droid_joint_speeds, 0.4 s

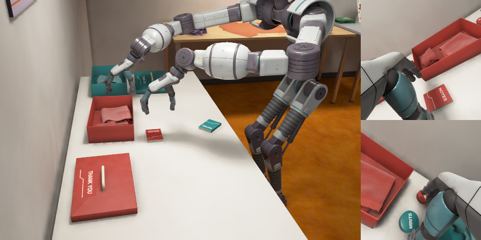R joints 99 29 -83 74 44 -66 63, 942 -136 87, 0 -1 -100, 98 -18 0, 98, tips 21 2 154, 30 127 154, 6 112 155. L joints 106 52 -89 95 58 -56 45, 841 259 147, 0 0 -100, -99 12 0, 93, tips 21 -1 153, 30 -114 155, 6 -115 155. Torso joints 463. Base. Camera 1205 1530 789, -30 -83 -47, -94 33 2

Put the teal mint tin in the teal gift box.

[-0.07, -0.05, 0.00, -0.06, -0.07, 0.05, 0.03, 0.33, 0.000, 0.035, 0.003, 0.000, -0.029, 0.005, 0.000, -0.012, 0.000, 0.00, 0.00, 0.00, 0.00, 0.00, 0.00, 0.00, 0.22, 0.000, 0.000, 0.000, 0.000, 0.000, 0.000, 0.000, 0.000, 0.000, 0.000, 0.000, 0.000, 0.000]
